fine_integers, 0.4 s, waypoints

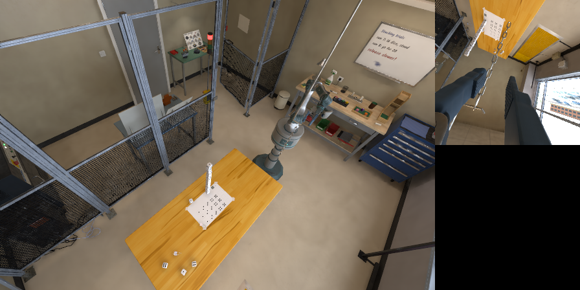R 516 -49 872, 75 -35 -56, 38 92 -6, 41. Base. Camera 1782 -597 1926, -60 -10 -79, -26 96 8
51619,-4935,87226,3825,21423,-2917,4081,0,0,0

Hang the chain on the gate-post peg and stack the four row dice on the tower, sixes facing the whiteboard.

55604,-12287,96110,4542,17952,-3608,3582,-1,0,0
